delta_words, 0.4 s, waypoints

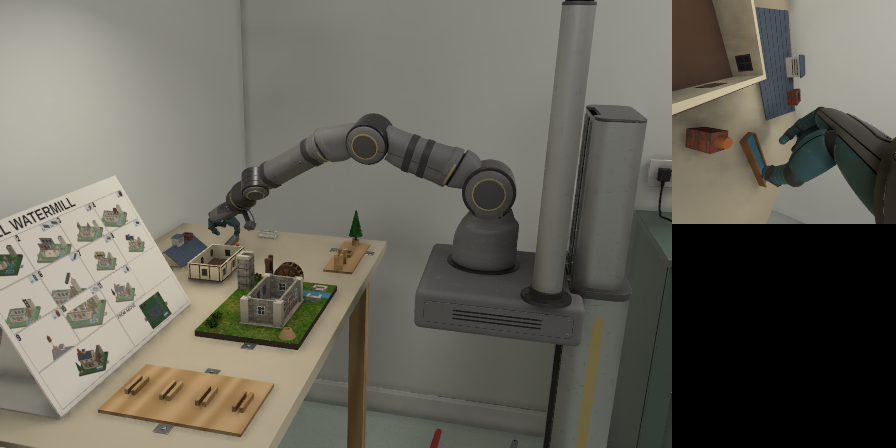R -275 521 1580, 8 80 59, -99 0 13, 23, tips 13 15 105, 13 64 106, 5 37 62. Base. Camera 566, 0 30 95, 100 -1 0

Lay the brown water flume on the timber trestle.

R right 4 down 33 away 25 close 1t500500500i500500500m500500500 B500500500
